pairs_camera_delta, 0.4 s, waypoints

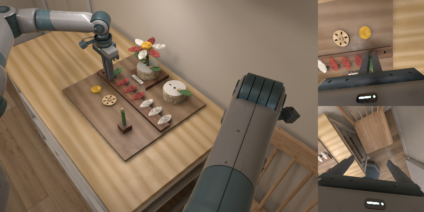R 161 161 644, 0 67 74, 8 74 -67, 128. L -219 -135 1222, 0 68 74, -65 -56 51, 11. Base. Camera 862, 0 -67 -74

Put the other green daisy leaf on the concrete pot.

R: position x=-1 y=+0 z=-1 rotation rx=+0.1 ry=+0.1 rz=-0.1 | L: position x=+25 y=-96 z=-115 rotation rx=-0.2 ry=-8.4 rz=-8.8 grip=-11 | base forward=+0 left=+0 turn_left=+0.0
